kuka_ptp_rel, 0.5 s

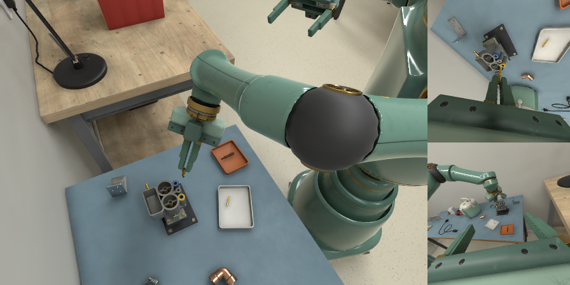R joints 65 49 -47 144 77 -56 -131, 400 -25 326, 39 87 -29, 88 -45 -15, 110. L joints 127 39 -133 99 -132 106 -65, 535 362 177, 10 57 -81, -99 -2 -14, 7. Torso joints 288. Camera 378 633 695, 19 -55 -81, -94 -33 1

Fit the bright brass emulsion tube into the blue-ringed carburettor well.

R: PTP_REL {A1 0.07, A2 0.08, A3 0.07, A4 0.02, A5 0.13, A6 0.03, A7 -0.02}
L: PTP_REL {A1 -4.75, A2 -0.40, A3 0.78, A4 -3.68, A5 -3.15, A6 -5.26, A7 -14.97}
L: GRIP(5.0)
